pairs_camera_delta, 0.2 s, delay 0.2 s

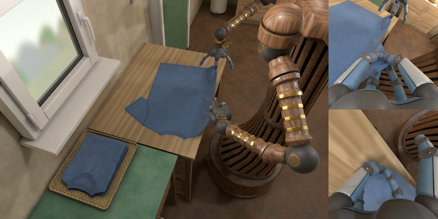R 390 -326 1896, 6 63 77, -25 76 -60, 0, tips 0 -8 179, 116 0 177, 0 11 179, -116 0 177. L 329 -12 1546, 9 -36 93, 42 -83 -37, 0, tips 0 9 180, 11 2 180, -2 -9 183, -13 -2 181. Base. Camera 2135, -6 -63 -77

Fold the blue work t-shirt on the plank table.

R: position x=-17 y=-12 z=-5 rotation rx=+0.0 ry=+0.0 rz=+0.1 thumb thumb_x=+0 thumb_y=+33 thumb_z=-25 index index_x=+0 index_y=+0 index_z=+0 middle middle_x=+0 middle_y=-44 middle_z=-37 ring ring_x=+0 ring_y=+0 ring_z=+0 | L: position x=-38 y=-24 z=-14 rotation rx=-4.2 ry=+4.7 rz=-13.1 thumb thumb_x=+0 thumb_y=-34 thumb_z=-26 index index_x=-44 index_y=-2 index_z=-39 middle middle_x=+2 middle_y=+54 middle_z=-44 ring ring_x=+49 ring_y=+2 ring_z=-42 | base forward=+0 left=+0 turn_left=+0.0
